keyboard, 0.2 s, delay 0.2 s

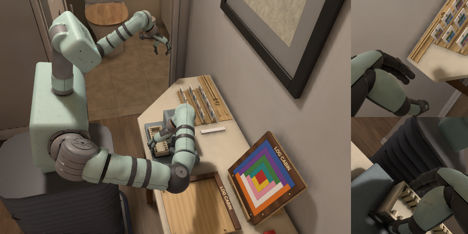R -17 955 770, 0 100 6, -97 1 -23, 53, tips 12 7 105, 18 72 105, 4 73 105. L -33 840 1315, 0 100 0, -100 0 -2, 39, tips 13 -13 105, 17 -64 105, 3 -65 105. Base. Camera 1013, 3 71 71, 100 -5 0

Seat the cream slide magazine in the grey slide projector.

R> z6 thumb 0 -1 0 index 0 2 0 middle 0 2 0 L> d32 s34 q2 x12 thumb 0 1 1 index 0 3 0 middle 0 6 0
